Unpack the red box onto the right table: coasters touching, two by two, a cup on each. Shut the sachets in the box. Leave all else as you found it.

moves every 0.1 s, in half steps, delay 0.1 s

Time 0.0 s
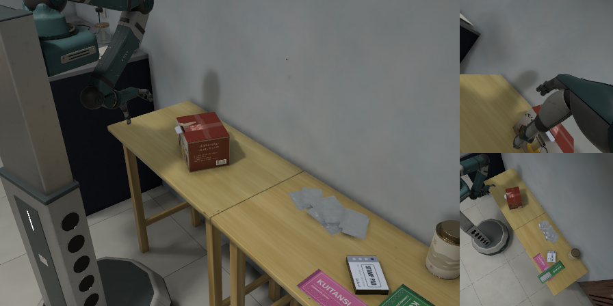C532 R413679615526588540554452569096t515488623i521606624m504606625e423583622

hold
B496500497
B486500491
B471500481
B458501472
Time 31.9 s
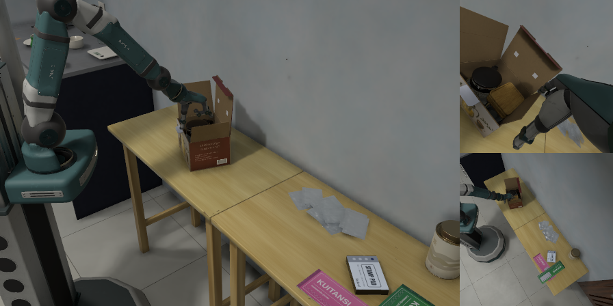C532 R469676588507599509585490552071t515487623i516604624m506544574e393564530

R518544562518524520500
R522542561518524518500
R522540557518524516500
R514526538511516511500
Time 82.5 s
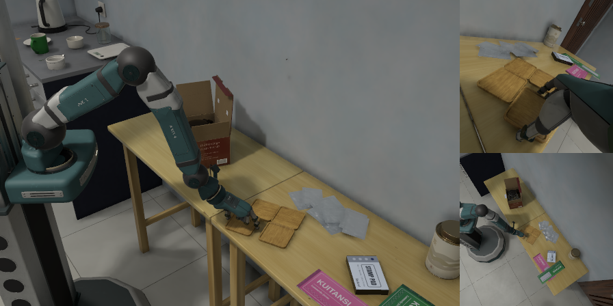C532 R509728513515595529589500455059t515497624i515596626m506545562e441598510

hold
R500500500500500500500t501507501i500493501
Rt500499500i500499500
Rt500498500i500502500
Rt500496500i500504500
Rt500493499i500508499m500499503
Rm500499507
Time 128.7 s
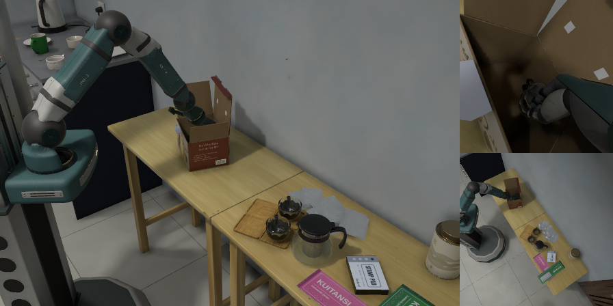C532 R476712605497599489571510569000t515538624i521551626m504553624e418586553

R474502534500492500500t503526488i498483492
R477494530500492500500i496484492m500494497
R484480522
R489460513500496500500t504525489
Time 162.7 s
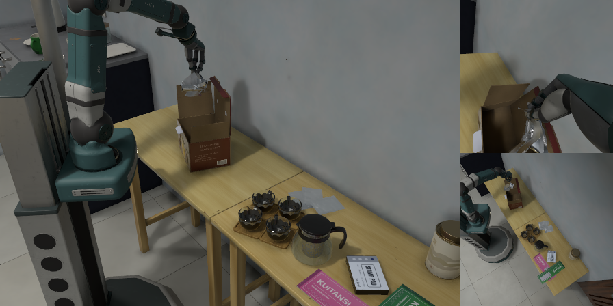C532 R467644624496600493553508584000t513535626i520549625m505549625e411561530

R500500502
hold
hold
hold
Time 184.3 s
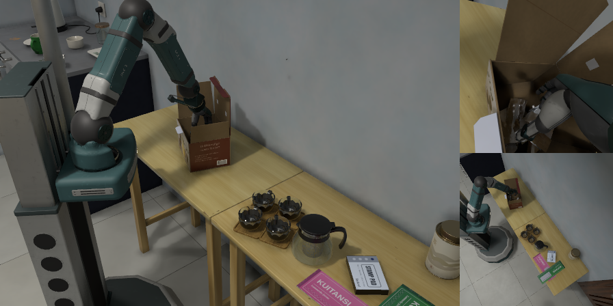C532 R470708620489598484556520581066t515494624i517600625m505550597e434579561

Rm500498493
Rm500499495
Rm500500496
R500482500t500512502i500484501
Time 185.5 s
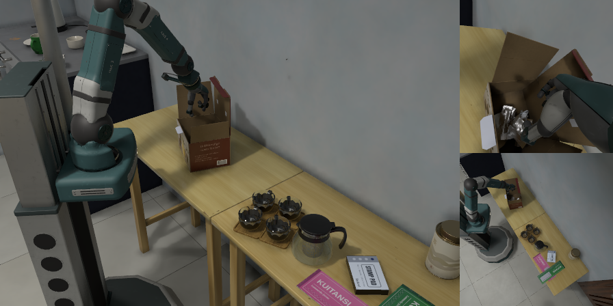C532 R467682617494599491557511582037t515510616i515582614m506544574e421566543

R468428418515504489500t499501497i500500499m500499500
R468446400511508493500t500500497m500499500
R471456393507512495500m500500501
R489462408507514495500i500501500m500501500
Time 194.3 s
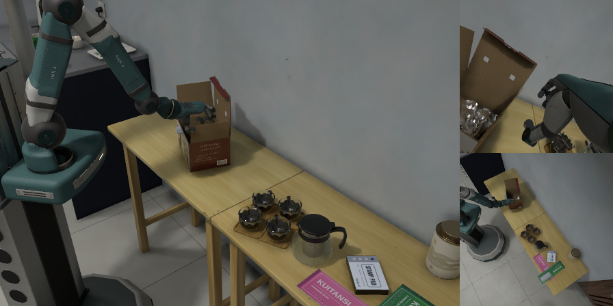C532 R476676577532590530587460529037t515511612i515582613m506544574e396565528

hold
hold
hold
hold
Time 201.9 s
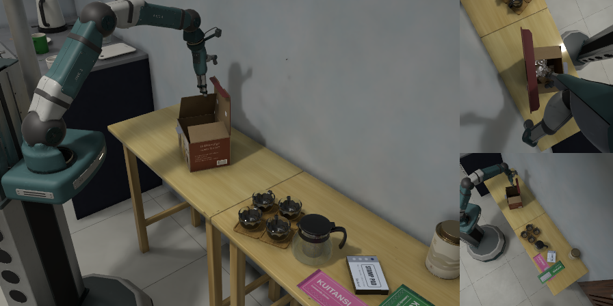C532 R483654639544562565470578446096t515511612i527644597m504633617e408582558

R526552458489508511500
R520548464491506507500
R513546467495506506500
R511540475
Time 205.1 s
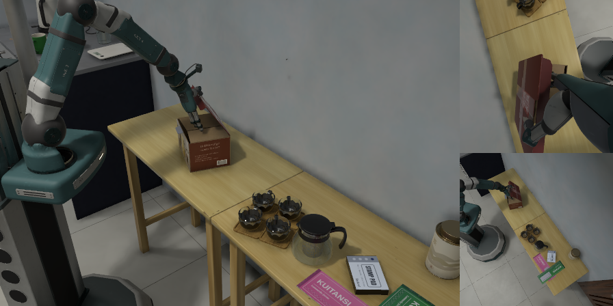C532 R472674617540549578497585448096t515511612i527644597m504633617e399570544

R475508489475506530500
R471512489475506528500
R467518489473506527500
R461530488475508526500
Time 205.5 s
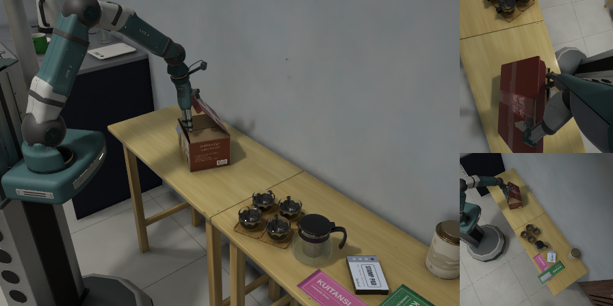C532 R466677615532569565478572434096t515511612i527644597m504633617e401573547

R455546485476508522500
R457556488482508516500
R465558490489508509500
R477552492491504505500
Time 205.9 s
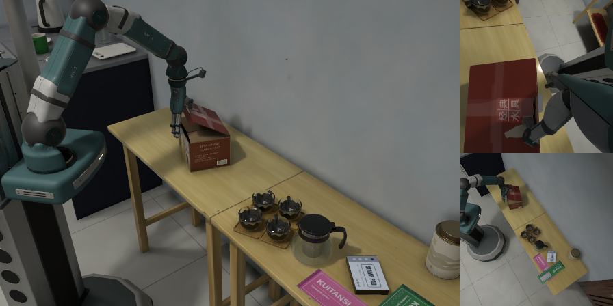C532 R457686611523583551463556426096t515511612i527644597m504633617e404577553

R485544492493500505500
R488540495493498505500
R490538495493500505500
R494532497496500504500
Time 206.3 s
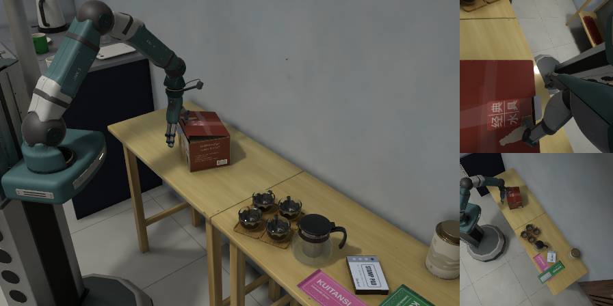C532 R453696610520586546460550423096t515511612i527644597m504633617e406580557

R496524498496500504500
R498512500
hold
R500502500
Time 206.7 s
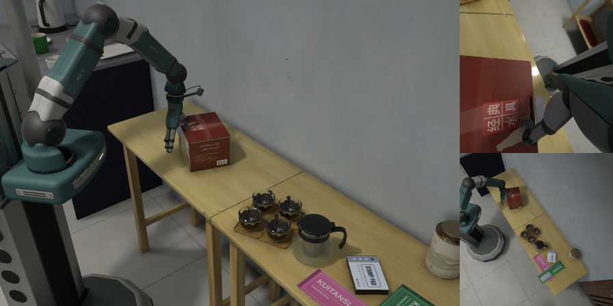C532 R452701609518588543459547422096t515511612i527644597m504633617e408583560

hold
Rt500500501
hold
hold
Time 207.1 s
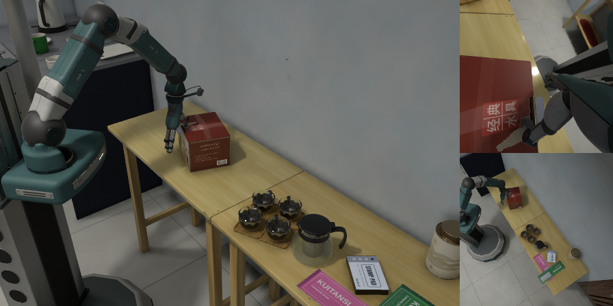C532 R452701609518588544459547422096t515511612i527644597m504633617e408583560

R494480497502498498500
R488456495509498493500
R473436489518496486500
R461430484524496480500
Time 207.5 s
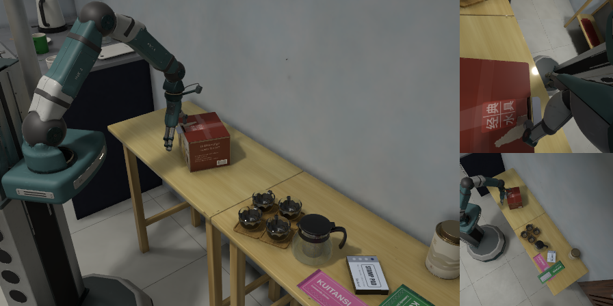C532 R451697609520586546460550423096t515511613i527644597m504633617e405580557

R456428481528494477500
R456428481528494477500
R454426481530494477500
R457432484528494479500
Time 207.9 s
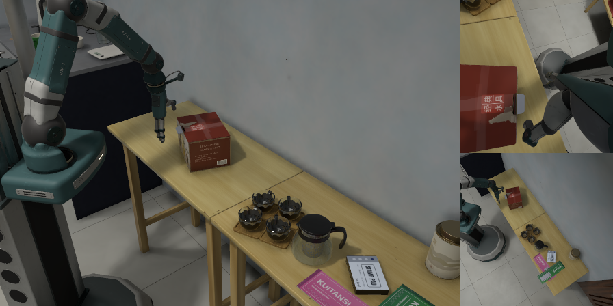C532 R443682606530572563473570434096t515511613i527644597m504633617e390567541

R473458491517496488500
R490486499
R500500502500500500500
hold
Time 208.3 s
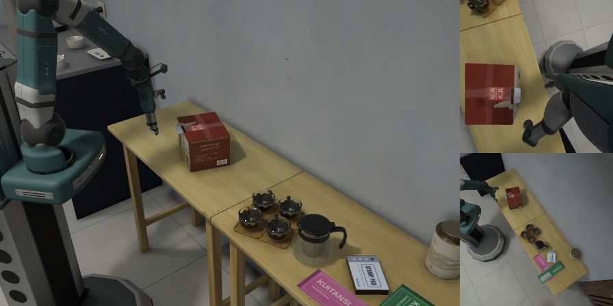C532 R438672604535559572482580443096t515511613i527644597m504633617e381562529

hold
hold
hold
hold
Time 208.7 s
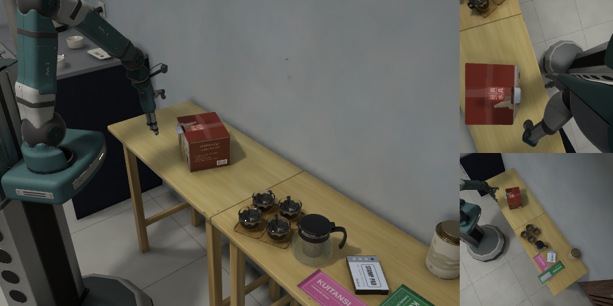C532 R438672604535559572482580443096t515511613i527644597m504633617e381562529

R500500500
hold
hold
hold
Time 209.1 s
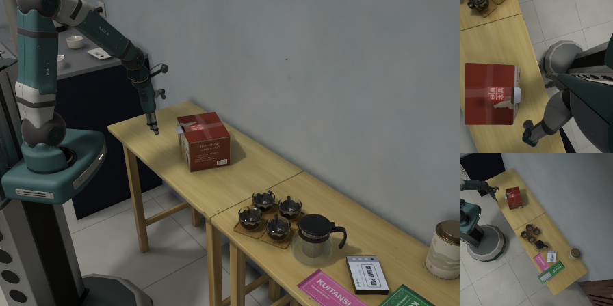C532 R438672604535559572482580443096t515511613i527644597m504633617e381562529

hold
hold
hold
hold
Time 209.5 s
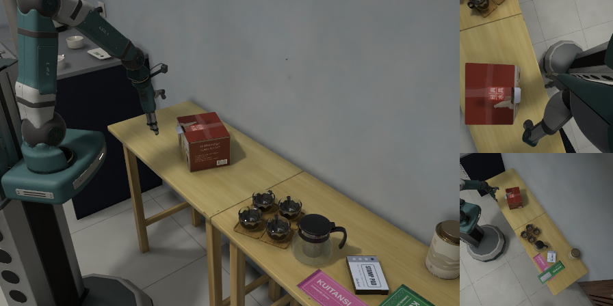C532 R438672604535559572482580443096t515511613i527644597m504633617e381562529

hold
hold
hold
hold
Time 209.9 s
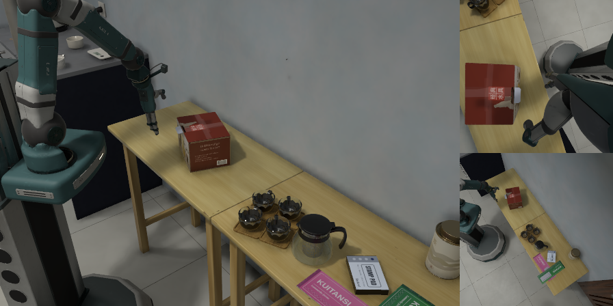C532 R438672604535559572482580443096t515511613i527644597m504633617e381562529

hold
hold
hold
hold
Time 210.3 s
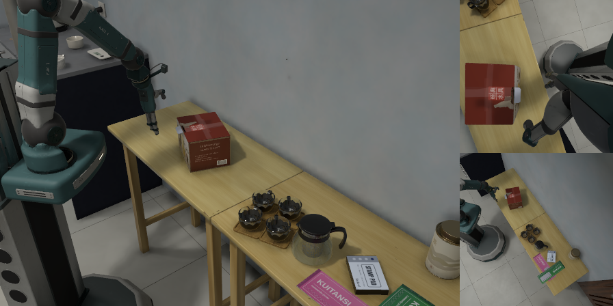C532 R438672604535559572482580443096t515511613i527644597m504633617e381562529

hold
hold
hold
hold
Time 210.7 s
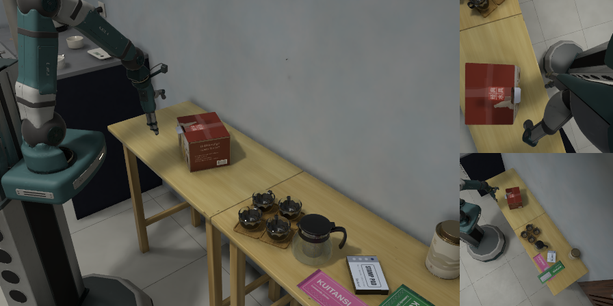C532 R438672604535559572482580443096t515511613i527644597m504633617e381562529

hold
hold
hold
hold
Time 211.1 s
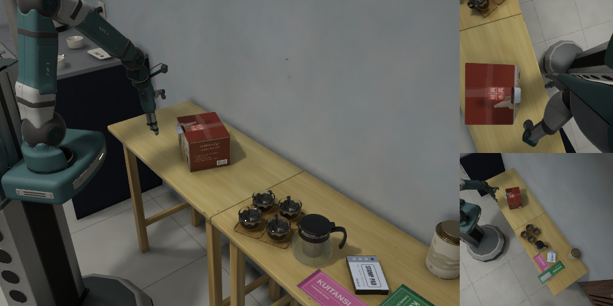C532 R438672604535559572482580443096t515511613i527644597m504633617e381562529

hold
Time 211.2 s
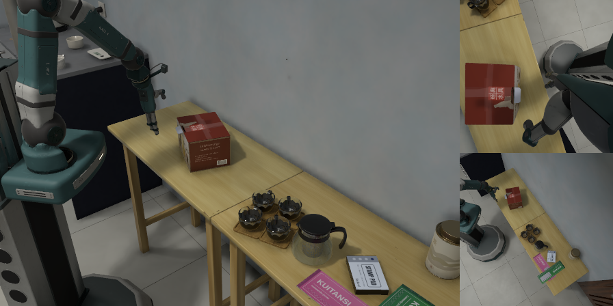C532 R438672604535559572482580443096t515511613i527644597m504633617e381562529

hold
hold
hold
hold
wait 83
done
